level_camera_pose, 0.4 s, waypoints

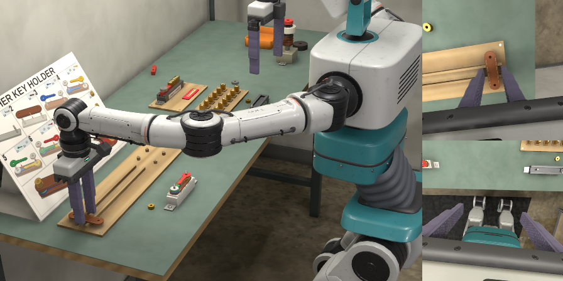R 128 697 1736, 0 100 0, 50 0 86, 128. L -321 930 1380, 0 100 0, -40 0 -92, 37. Base. Camera 963, -1 47 88, 100 3 0
R532674684500600500550500586128 L420733595500600500460500408037 B500500500

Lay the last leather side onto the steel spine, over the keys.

L420734595500600500460500408037
